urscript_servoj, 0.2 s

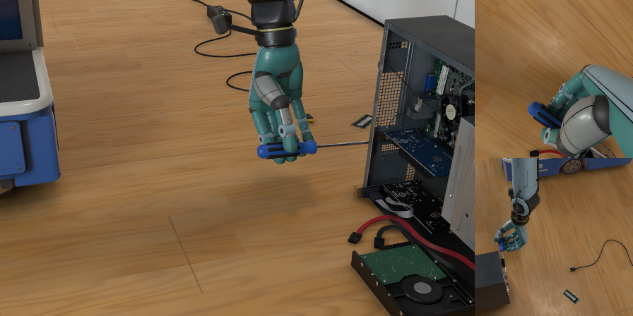R joints -82 87 21 57 -53 17 -49, 435 614 97, 78 7 -62, -62 0 -78, 18, tips 17 38 147, 25 74 149, 5 75 148, -15 74 144, -32 73 130. Camera 1283 237 573, -83 29 -47, 32 95 3
servoj([-1.4377, 1.5133, 0.3597, 0.9947, -0.9264, 0.3009, -0.8531])
rq_move(214)
set_thumb([0.017, 0.038, 0.147])
set_index([0.025, 0.074, 0.149])
set_middle([0.005, 0.075, 0.148])
set_ring([-0.015, 0.074, 0.144])
set_little([-0.032, 0.073, 0.130])

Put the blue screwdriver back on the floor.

servoj([-1.4382, 1.5108, 0.3582, 0.9976, -0.9235, 0.3016, -0.8556])
rq_move(247)
set_thumb([0.017, 0.054, 0.142])
set_index([0.024, 0.063, 0.145])
set_middle([0.004, 0.070, 0.146])
set_ring([-0.014, 0.071, 0.143])
